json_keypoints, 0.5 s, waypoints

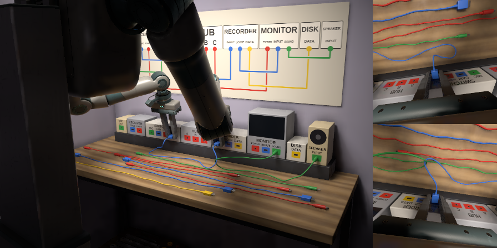R 685 49 83, 26 3 -96, -12 99 0, 28. L 656 280 84, 26 3 -97, -12 99 0, 28. Base. Camera -462 -750 515, 74 62 -24, 64 -77 -3
{"right": {"points": [653.4, 45.4, 199.2, 687.7, 25.7, 83.4, 681.9, 73.1, 83.5]}, "left": {"points": [624.7, 275.7, 200.2, 652.9, 303.4, 84.4, 658.7, 256.0, 84.3]}, "base": [0.0, 0.0, 0.000]}

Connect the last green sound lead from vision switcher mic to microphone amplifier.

{"right": {"points": [640.7, 18.3, 228.0, 673.2, -2.8, 112.0, 672.0, 45.0, 112.8]}, "left": {"points": [605.5, 282.7, 228.4, 631.3, 310.6, 112.1, 642.9, 264.3, 113.3]}, "base": [-0.2, 0.0, 0.000]}
